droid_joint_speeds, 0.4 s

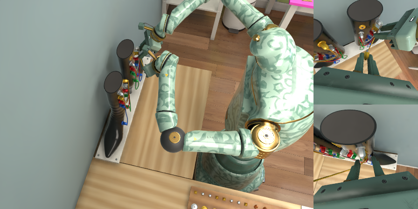R joints 116 38 -111 98 95 -60 61, 608 -147 301, 54 22 -81, 37 -93 0, 34. L joints 97 18 -77 97 97 -91 66, 543 -36 348, 44 -37 -82, -64 -77 0, 12. Torso joints 341. Base. Camera 348 730 1459, 9 -47 -88, -97 -22 2

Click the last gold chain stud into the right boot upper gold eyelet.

[0.03, 0.04, -0.01, 0.08, -0.01, -0.02, 0.04, 0.69, 0.00, 0.00, 0.00, 0.00, 0.00, 0.00, 0.00, 1.00, 0.000, 0.000, 0.000, 0.000]
